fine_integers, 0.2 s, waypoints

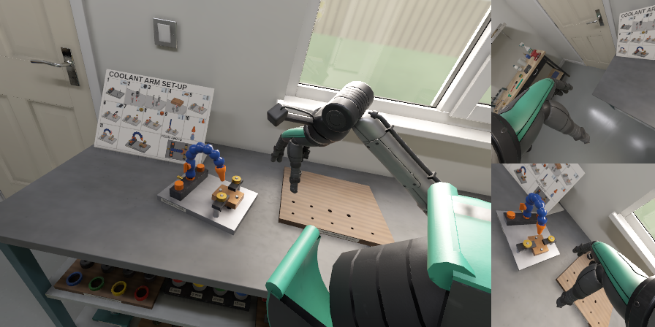R 285 -493 210, 0 -1 -100, 75 -66 1, 96, tips 15 -13 123, 24 106 124, 6 106 125, -10 41 66, -22 39 59. L 555 -38 488, 0 0 -100, -100 0 0, 96, tips 15 12 123, 21 -106 124, 4 -106 125, -13 -107 122, -28 -104 102. Base. Head -53 26. Camera 136 -74 487, 45 -72 -53, -79 -60 14
28533,-49275,21015,28571,12835,-117,9600,1477,-1266,12278,2384,10606,12408,630,10642,12511,-1000,4050,6614,-2168,3929,5938,55544,-3823,48841,22209,-22200,7,9600,1509,1199,12309,2107,-10568,12423,399,-10622,12529,-1252,-10688,12155,-2813,-10439,10221,0,0,0,-9318,4597

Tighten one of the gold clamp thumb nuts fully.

done
